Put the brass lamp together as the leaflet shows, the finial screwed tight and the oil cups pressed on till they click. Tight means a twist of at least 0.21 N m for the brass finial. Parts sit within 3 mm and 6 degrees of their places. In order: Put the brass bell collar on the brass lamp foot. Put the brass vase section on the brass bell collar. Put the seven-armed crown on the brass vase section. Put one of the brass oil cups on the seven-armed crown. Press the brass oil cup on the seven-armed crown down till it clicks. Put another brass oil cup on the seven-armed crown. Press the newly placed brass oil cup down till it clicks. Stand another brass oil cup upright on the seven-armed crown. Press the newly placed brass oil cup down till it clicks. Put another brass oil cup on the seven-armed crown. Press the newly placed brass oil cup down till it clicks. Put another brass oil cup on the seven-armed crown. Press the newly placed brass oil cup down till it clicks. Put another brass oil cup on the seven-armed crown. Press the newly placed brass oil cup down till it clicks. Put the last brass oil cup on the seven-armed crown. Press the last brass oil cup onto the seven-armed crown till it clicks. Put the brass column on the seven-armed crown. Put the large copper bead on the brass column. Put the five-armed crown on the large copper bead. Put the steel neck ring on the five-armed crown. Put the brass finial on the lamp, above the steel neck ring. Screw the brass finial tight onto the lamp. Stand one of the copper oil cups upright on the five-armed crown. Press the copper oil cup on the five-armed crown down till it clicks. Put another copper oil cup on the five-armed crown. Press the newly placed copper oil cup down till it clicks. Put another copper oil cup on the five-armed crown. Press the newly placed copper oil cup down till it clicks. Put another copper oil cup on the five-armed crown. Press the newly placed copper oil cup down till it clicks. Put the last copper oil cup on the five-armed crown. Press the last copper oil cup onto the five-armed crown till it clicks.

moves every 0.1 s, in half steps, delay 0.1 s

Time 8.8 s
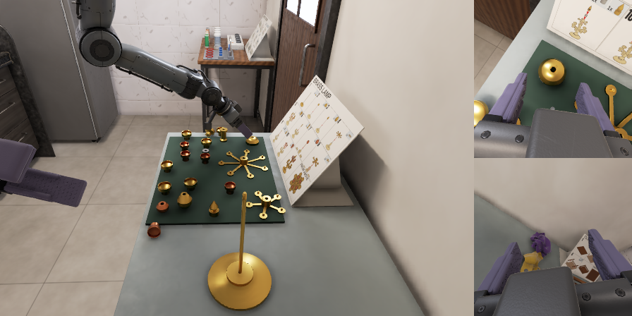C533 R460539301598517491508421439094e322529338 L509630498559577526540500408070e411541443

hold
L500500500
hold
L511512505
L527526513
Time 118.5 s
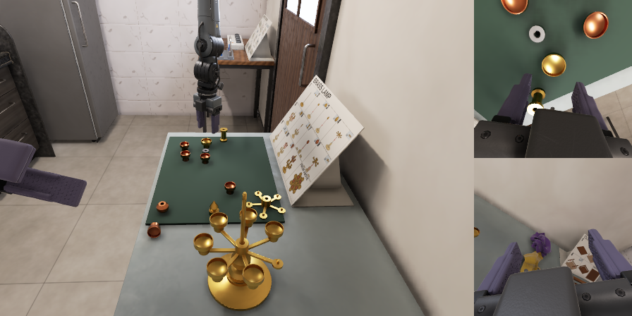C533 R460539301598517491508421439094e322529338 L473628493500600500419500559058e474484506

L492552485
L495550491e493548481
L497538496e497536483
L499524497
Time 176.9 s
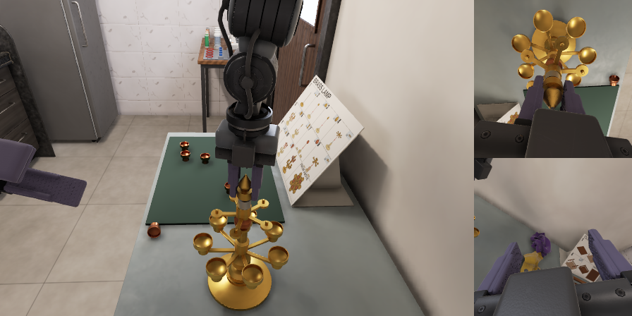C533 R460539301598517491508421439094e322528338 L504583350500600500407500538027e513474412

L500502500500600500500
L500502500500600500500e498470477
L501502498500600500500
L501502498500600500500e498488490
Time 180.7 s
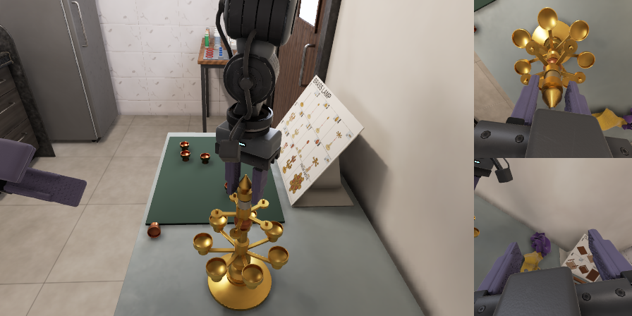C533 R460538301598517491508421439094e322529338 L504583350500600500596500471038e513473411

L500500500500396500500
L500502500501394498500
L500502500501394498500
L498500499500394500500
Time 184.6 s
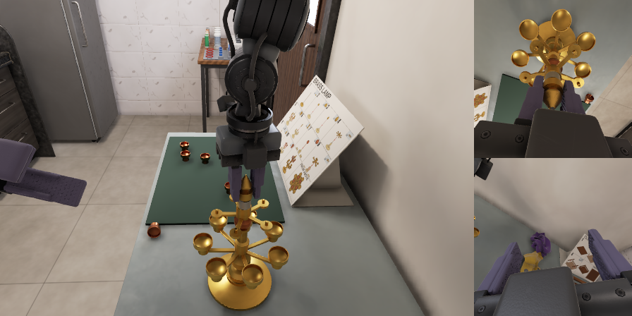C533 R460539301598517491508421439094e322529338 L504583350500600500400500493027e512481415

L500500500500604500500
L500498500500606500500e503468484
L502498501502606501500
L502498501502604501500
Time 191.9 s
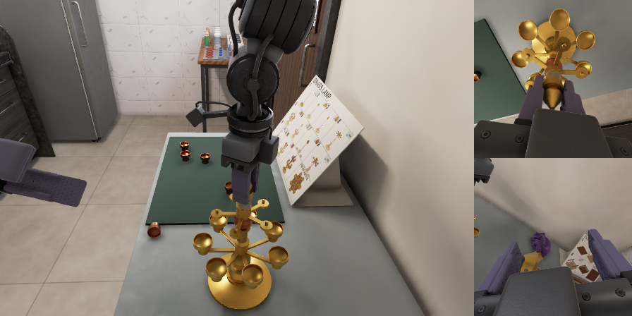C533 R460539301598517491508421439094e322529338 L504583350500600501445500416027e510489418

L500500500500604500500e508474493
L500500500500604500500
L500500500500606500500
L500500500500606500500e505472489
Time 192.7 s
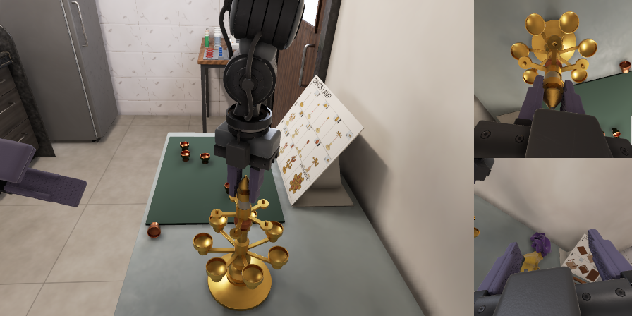C533 R460539301598517491508421439094e322528338 L504583350500600500425500567027e513477413

L500498500502606501500e501468483
L500498500502604501500
L503498499502604501500
L503498499502606501500e498466481
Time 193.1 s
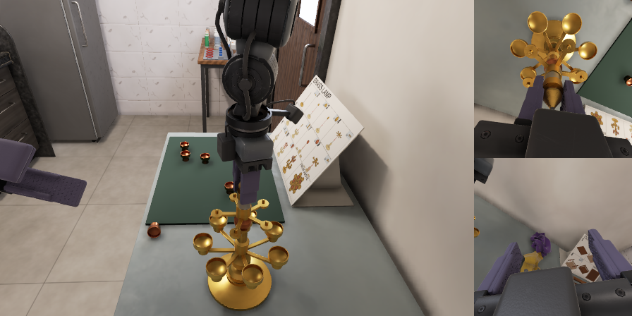C533 R460539301598517491508421439094e322528338 L504583350500600500487500599027e513471410

L503498499500606500500
L503498499500604500500e498484486
L501498498500604500500e500498500
L501498498500604500500e500500500
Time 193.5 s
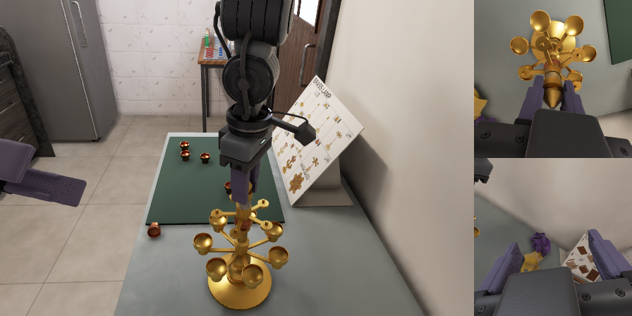C533 R460539301598517491508421439094e322529338 L504583350500600500563500578027e513467407

L501498498500604500500e500500500
L501498498500606500500e500500500
L501498498500606500500e499496497
L501498498500604500500e500498500
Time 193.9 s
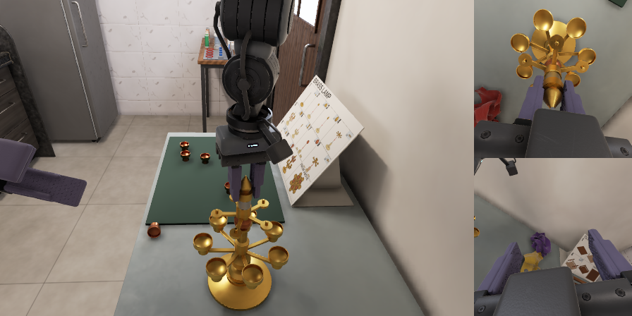C533 R460538301598517491508421439094e322528338 L504583350500600500600500508027e513467407

L501498498500604500500e500500500
L501498498500606500500e500498500
L501498498500606500500e500500500
L499498497502604501500
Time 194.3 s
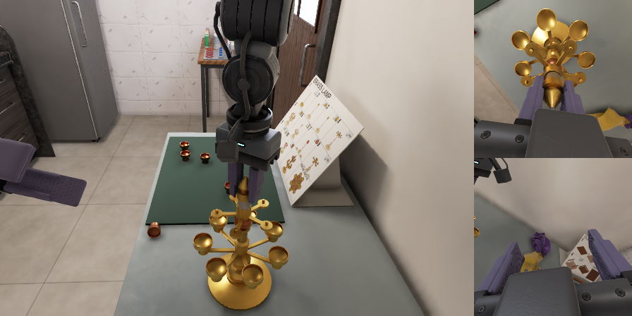C533 R460539301598517491508421439094e322528338 L504583350500600500574500433027e513467407

L499498497502604501500
L499498497500598500500
L499498497500560500500
L498498499500522500500
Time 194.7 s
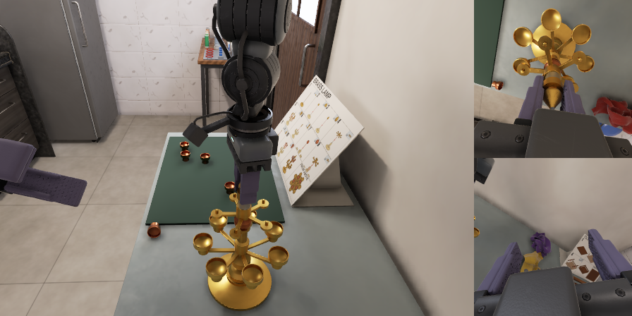C533 R460539301598517491508421439094e322528338 L504583350500600500518500402027e512462404

hold
hold
L498498499500498500511
hold
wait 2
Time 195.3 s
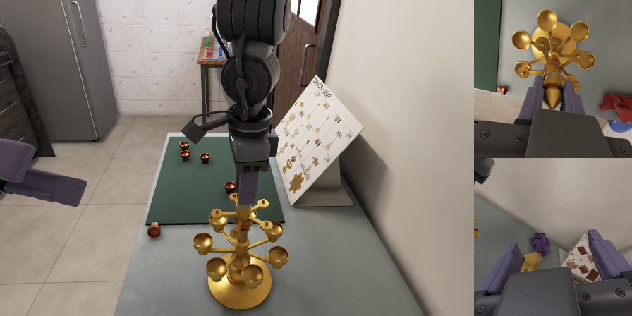C533 R460538301598517491508421439094e322528338 L504583350500600500516500401030e512462403

L500498500
hold
L502500501502492501500
L500500500500454500500
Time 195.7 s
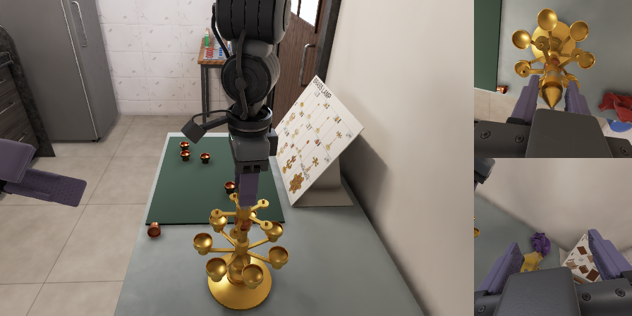C533 R460539301598517491508421439094e322528338 L504583350500600501518501402038e512462403

L500500500500416500500
L499502502500398500500
L500500500500396500500
L500500500500396500500
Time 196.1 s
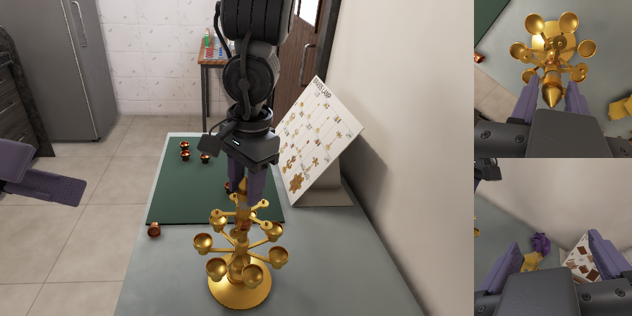C533 R460539301598517491508421439094e322528338 L504583350500600501584501447038e513469408

L500500500500396500500
L500500500500396500500
L500500500501396498500
L500500500501396498500
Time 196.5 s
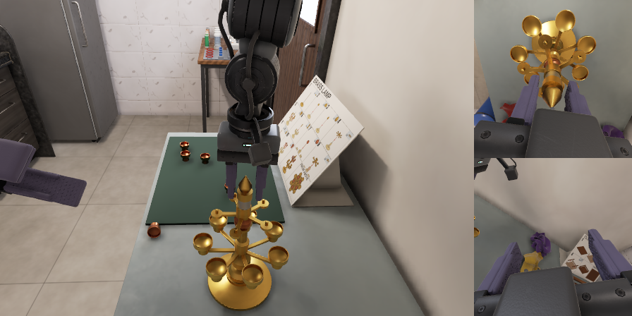C533 R460538301598517491508421439094e322528338 L504583350500600501597500524038e513476412

L500500500500396500500
L500502500500394500500
L500502500501394498500
L498500499501396498500
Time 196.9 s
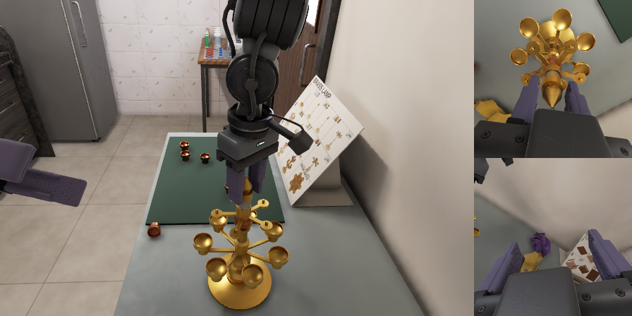C533 R460539301598517491508421439094e322528338 L504583350500600501557500582038e512482415

L500500500498396499500
L500500500498396499500e497518507
L500500500500396500500e498506499
L499500497500396500500e499502497
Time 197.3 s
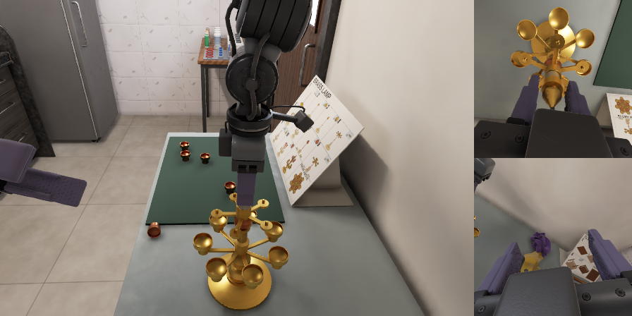C533 R460538301598517491508421439094e322528338 L504583350500600500471500596038e511486417

L500500500500396500500e500500496
L499500502500396500500e500502500
L500500500500396500500e500500500
L500500500500394500500e499500497
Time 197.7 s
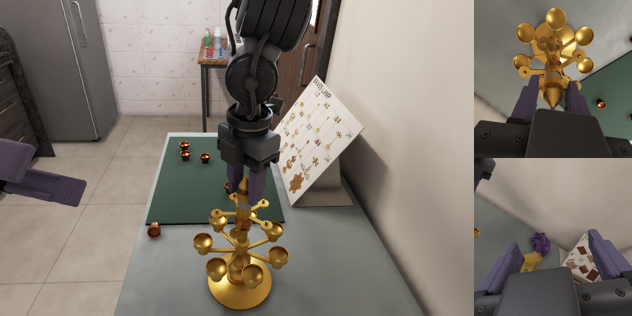C533 R460538301598517491508421439094e322529338 L504583350500600500411500545038e511486417

L500500500500394500500e500498496
L500500500500396500500e500502500
L500500500500396500500e500500500
L500500500500396500500e500500500
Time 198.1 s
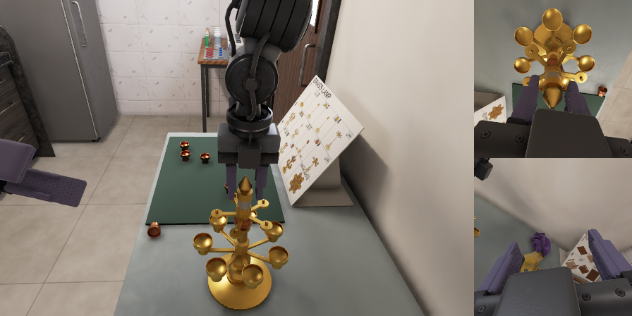C533 R460538301598517491508421439094e322529338 L504583350500600500403500476038e511486417

L500500500500396500500e501498498
L499500502500396500500e500500500
L500498500500402500500
L500500500500440500500
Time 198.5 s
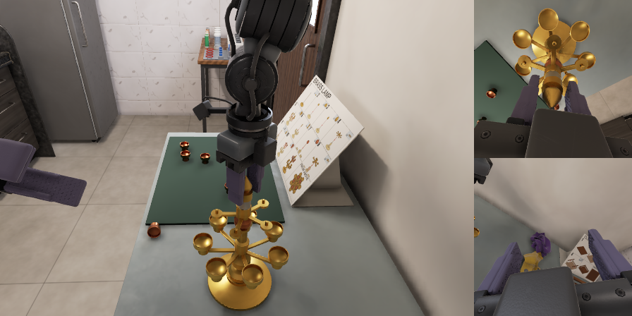C533 R460538301598517491508421439094e322528338 L504583350500600500448500415038e511487417

L500502500500480500500
hold
L500500500500500500478
hold
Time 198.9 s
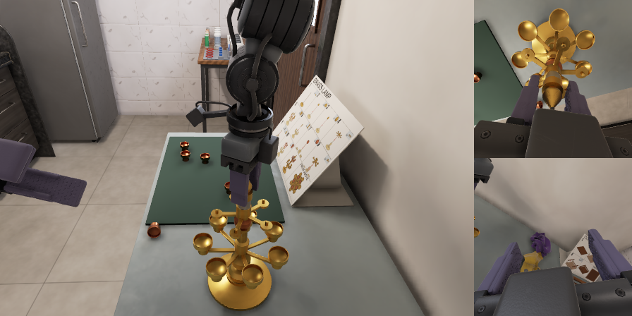C533 R460539301598517491508421439094e322528338 L504583350500600501456500410038e511488418

hold
hold
hold
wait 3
L501500498500546500500
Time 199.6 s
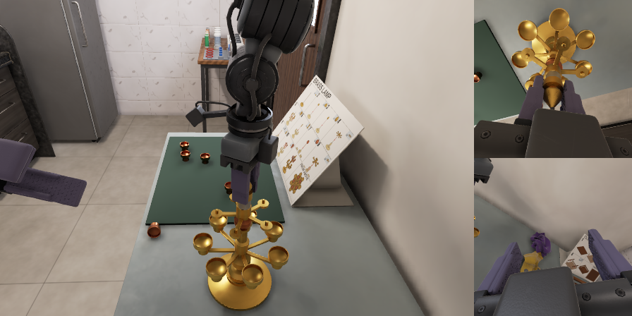C533 R460538301598517491508421439094e322528338 L504583350500600501456501410027e511488418

L501500498500590500500e506476492
L501500498500604500500
L501500498500606500500
L501498498500604500500e506472487
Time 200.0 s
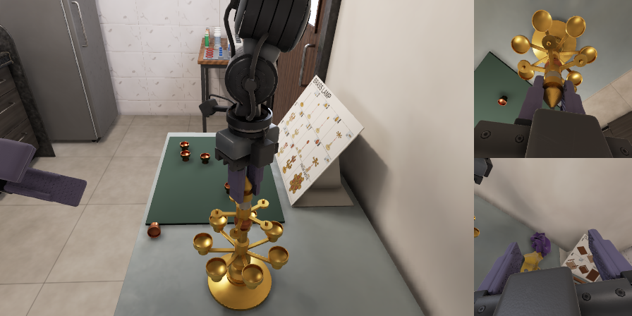C533 R460539301598517491508421439094e322528338 L504583350500600500411500455027e512483416

L501498498500604500500
L501498498500604500500
L501498498502604501500e502470481
L501498498502606501500
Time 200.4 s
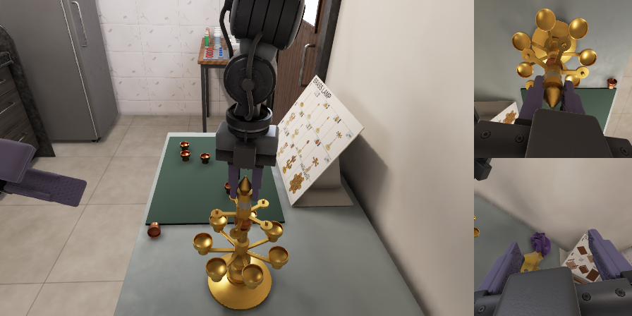C533 R460539301598517491508421439094e322528338 L504583350500600500406500533027e513477413

L501498498499606502500
L501498498499604502500e501468480
L501498498500604500500
L501498498500606500500
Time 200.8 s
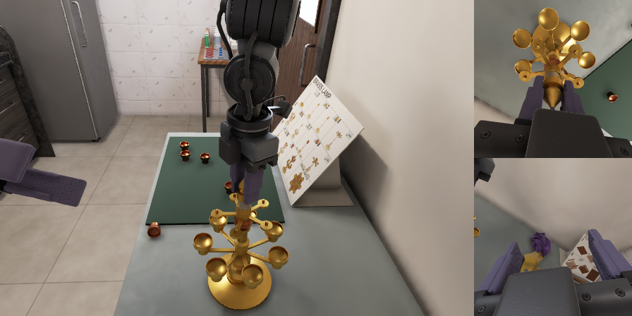C533 R460538301598517491508421439094e322528338 L504583350500600500459500591027e513470409

L501498498500606500500
L501498498500604500500e498486490
L501498498500604500500e500500500
L501498498500606500500e500500500
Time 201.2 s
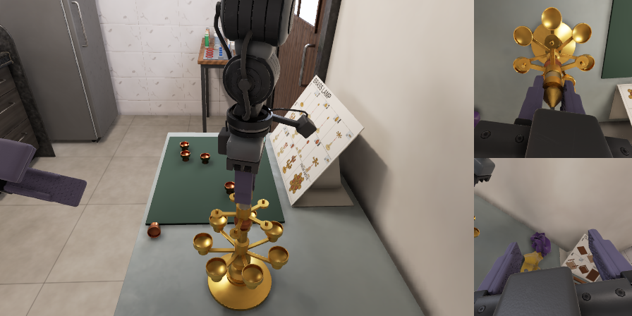C533 R460539301598517491508421439094e322529338 L504583350500600500538500592027e513467407

L501498498500606500500e500498500
L501498498500604500500e500498500
L501498498500604500500e500498500
L501498498500606500500e500502500
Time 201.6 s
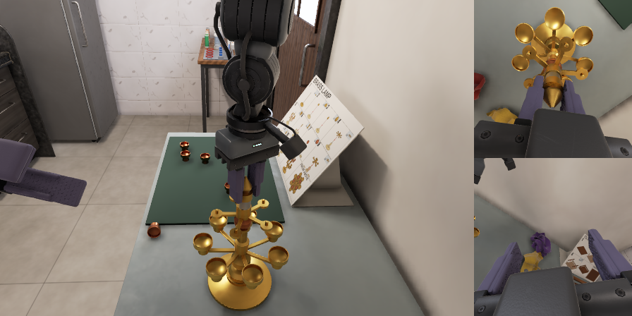C533 R460539301598517491508421439094e322529338 L504583350500600500593500536027e513467407

L501498498500604500500e500502500
L501498498500604500500e499492497
L501498498500606500500e500496500
L501498498500606500500e501504503
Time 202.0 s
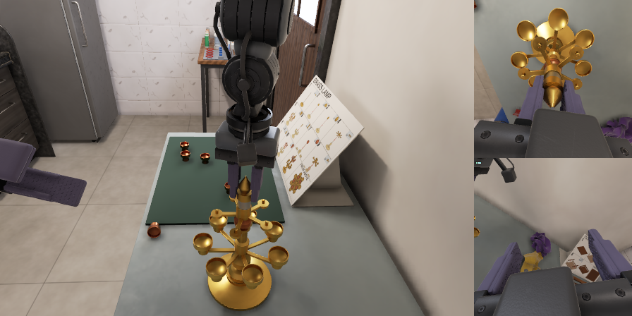C533 R460538301598517491508421439094e322528338 L504583350500600500590500457027e513467407

L501498498500604500500e500496500
L501498498502604501500
L501498498502598501500
L501496498500560500500
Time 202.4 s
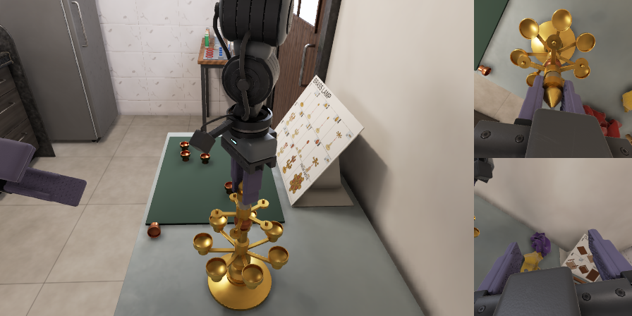C533 R460539301598517491508421439094e322528338 L504583350500600500532500405027e512464405

L501496498500520500500
hold
hold
L501496498500500500511
hold
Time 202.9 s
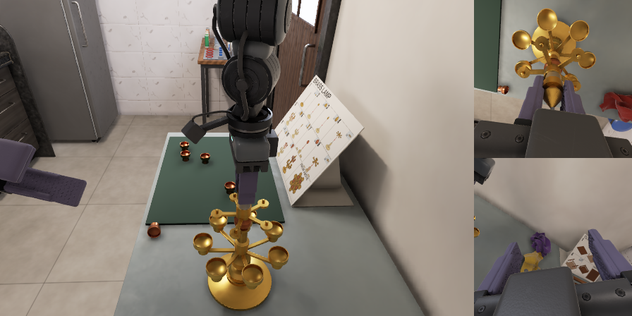C533 R460539301598517491508421439094e322528338 L504583350500600500515500401027e512463404

hold
hold
L498502504500478500500
L499502502500436500500
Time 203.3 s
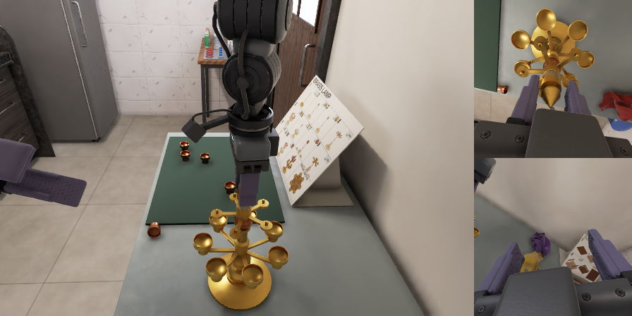C533 R460539301598517491508421439094e322528338 L504583350500600500528500404038e512463405

L499502502500408500500
L500500500500402500500
L500500500500402500500
L502500501500400500500
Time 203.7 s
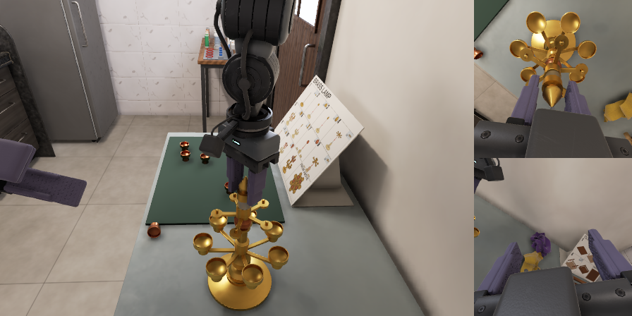C533 R460539301598517491508421439094e322528338 L504583350500600500587500450038e513470409

L500502500500400500500
L500502500500402500500
L500500500500402500500
L500500500501400498500
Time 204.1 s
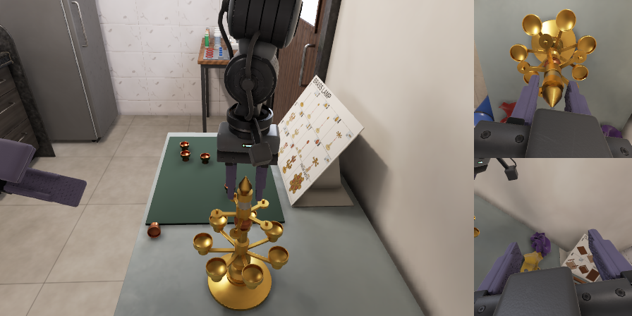C533 R460539301598517491508421439094e322528338 L504583350500600500599500515038e513477413

L500500500501400498500
L500500500500400500500
L500500500500402500500
L500500500500402500500e497518507
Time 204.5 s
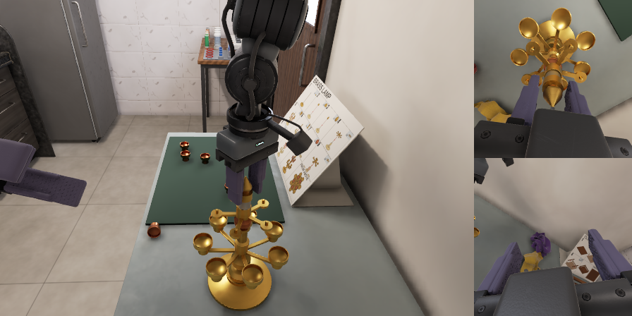C533 R460539301598517491508421439094e322528338 L504583350500600500561500579038e512483416

L500500500500400500500
L500500500500400500500
L499502502500402500500e498508504
L500500500501402498500
